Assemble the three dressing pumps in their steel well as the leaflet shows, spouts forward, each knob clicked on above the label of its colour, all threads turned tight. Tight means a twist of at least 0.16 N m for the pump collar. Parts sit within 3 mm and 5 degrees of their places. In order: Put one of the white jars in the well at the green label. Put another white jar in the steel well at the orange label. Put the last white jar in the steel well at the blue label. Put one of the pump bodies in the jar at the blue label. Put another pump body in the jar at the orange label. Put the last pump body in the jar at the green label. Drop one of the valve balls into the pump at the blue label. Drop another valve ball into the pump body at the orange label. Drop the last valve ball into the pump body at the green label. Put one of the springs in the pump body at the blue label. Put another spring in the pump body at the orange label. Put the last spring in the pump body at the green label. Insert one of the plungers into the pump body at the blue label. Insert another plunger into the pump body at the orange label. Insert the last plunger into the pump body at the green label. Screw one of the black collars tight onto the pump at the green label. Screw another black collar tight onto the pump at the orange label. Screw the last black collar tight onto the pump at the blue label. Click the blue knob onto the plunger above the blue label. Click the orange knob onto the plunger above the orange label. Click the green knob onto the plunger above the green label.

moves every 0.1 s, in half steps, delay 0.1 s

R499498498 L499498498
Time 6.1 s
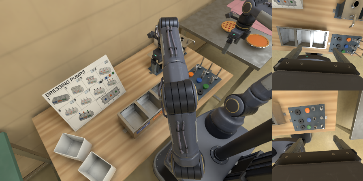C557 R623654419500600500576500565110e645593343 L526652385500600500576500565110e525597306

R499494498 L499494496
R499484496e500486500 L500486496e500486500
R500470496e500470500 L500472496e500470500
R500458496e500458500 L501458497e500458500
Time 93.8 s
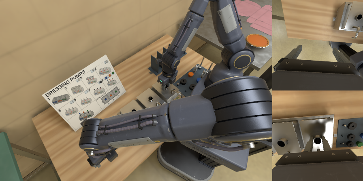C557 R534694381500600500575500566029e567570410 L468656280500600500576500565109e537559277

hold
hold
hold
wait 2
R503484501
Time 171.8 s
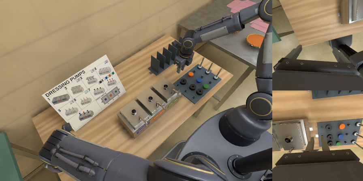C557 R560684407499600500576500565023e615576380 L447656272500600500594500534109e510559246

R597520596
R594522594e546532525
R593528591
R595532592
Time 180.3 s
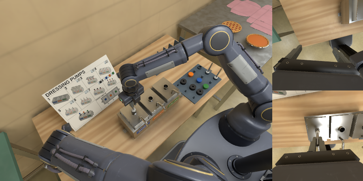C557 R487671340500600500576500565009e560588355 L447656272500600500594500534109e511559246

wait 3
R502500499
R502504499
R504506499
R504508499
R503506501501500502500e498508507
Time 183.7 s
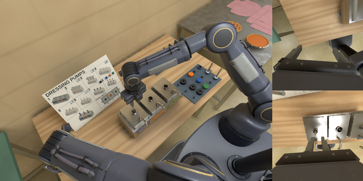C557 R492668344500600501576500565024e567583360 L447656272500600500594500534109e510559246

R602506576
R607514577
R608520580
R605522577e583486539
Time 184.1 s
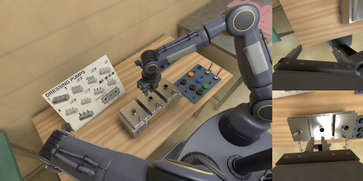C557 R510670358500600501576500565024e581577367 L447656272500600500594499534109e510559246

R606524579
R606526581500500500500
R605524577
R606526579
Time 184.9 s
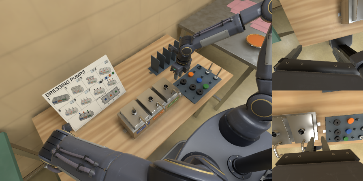C557 R553680391500600500576500565024e613573376 L447656272500600500594500534109e510559246

R606524579
R604524580
R603526578
R606526579
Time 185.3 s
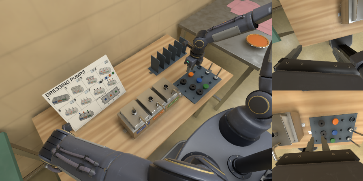C557 R578687410500600500576500565024e628576378 L447656272500600500594500534109e510559246

R606526579
R602524576e546530519
R602524576e547536521
R594522571
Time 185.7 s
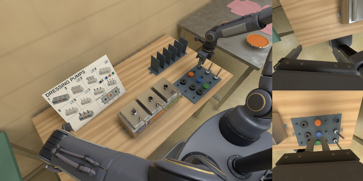C557 R600692426500600500576500565024e638582382 L448656273500600500594500534109e510559246

R584520562
R566516548
R547510533
R529506521
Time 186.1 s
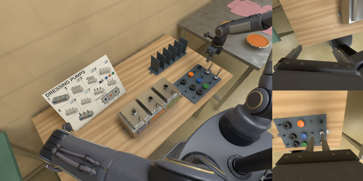C557 R616697438500600500576500565024e643588385 L448656273500600500594500534109e510559246

R514502509
hold
hold
hold
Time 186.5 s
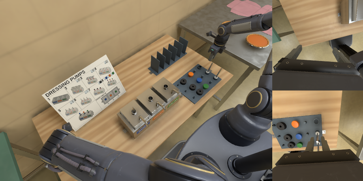C557 R619697441500600500576500565024e644589385 L448656273500600500594500534109e510559246

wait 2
R499498496
hold
R499498496
hold
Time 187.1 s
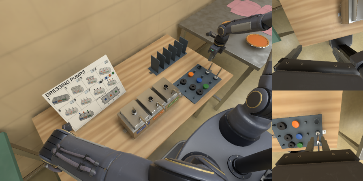C557 R618697440500600500576500565024e644588385 L448656273500600500594500534109e510559246

hold
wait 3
R511494485
R520496475
R519514478
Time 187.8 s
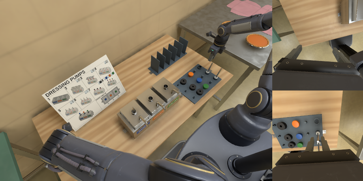C557 R619697439500600500576500565024e644588385 L448656273500600500594500534109e510559246

R511538485
R505554492
R503556497
R502546499
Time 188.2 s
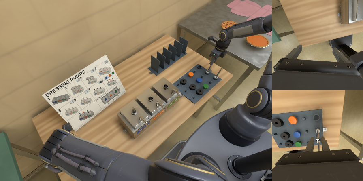C557 R622704436500600500576500565024e645589386 L448656273500600500594500534109e510559246

R499532498
R499514498
hold
hold
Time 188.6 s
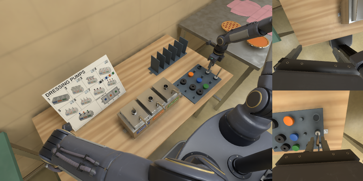C557 R622711436500600500576500565024e644594389 L448656273500600500594500534109e510559246

R501498497500500500476
hold
hold
hold
hold
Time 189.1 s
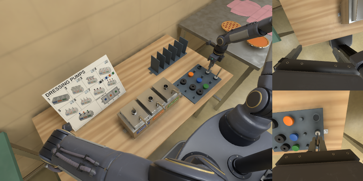C557 R622711436500600500576500565009e644594389 L448656273500600500594500534109e510559246

hold
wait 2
R502478499
R499456498
R487432490e502460471
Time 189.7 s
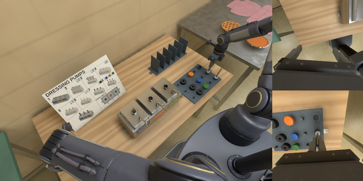C557 R622707436500600500576500565009e645591387 L448656273500600500594500534109e510559246

R470420477e497450465
R441416458
R415424441
R400438429
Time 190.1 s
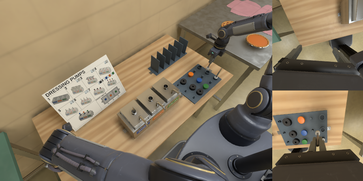C557 R610691428500600500576500565009e641579379 L448656273500600500594500534109e510559246

R397450426
R393458423
R391464424
R391470422e462488495
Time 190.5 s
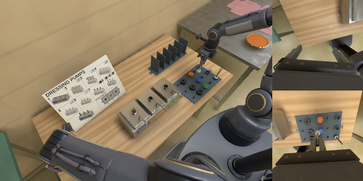C557 R588682413500600500576499565009e633572374 L448656273500600500594500534109e510559246

R388472421
R390476420
R391476424
R388474421
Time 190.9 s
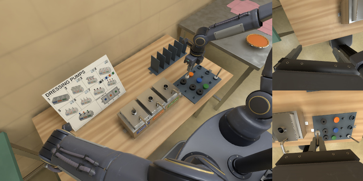C557 R564677397500600500576499565009e622571374 L447656273500600500594500534109e510559246

R390472425
R389468423
R391468422e427510500
R393468423
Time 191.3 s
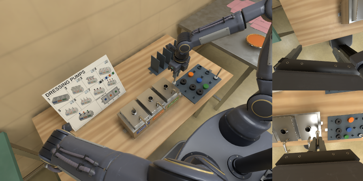C557 R540670381500600500576500565009e607572374 L447656272500600500594500534109e510559246

R394472425
R395476427
R405486432
R423500444
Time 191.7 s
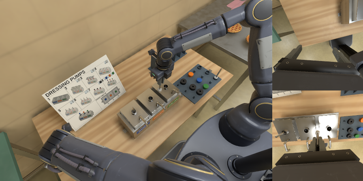C557 R518666366501600500576499565009e589575370 L447656272500600500594500534109e510559246

R446516461
R473526480
R491526493
R502514499
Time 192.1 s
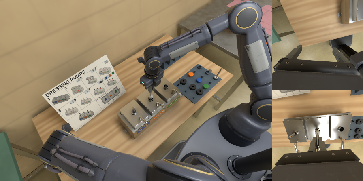C557 R510670361500600500576500565009e581578369 L447656272500600500594500534109e510559246

hold
hold
R502498499
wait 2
R504498500
R505500502e503506507
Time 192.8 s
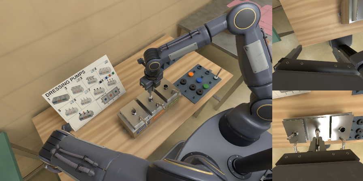C557 R510671360500600500576500565009e581579369 L447656272500600500594500534109e510559246

hold
hold
hold
hold
hold
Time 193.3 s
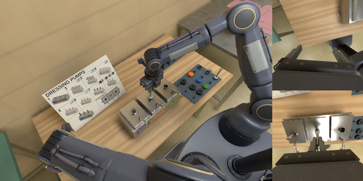C557 R510671361500600500576500565009e581579370 L447656272500600500594500534109e510559246

hold
R504500499
R504504499
R502506499
R502508499
R503506501
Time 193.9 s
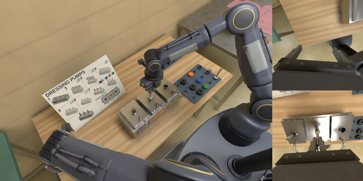C557 R510673361500600500576500565009e581580370 L447656272500600500594500534109e510559246

hold
hold
hold
R502516499
R502534499
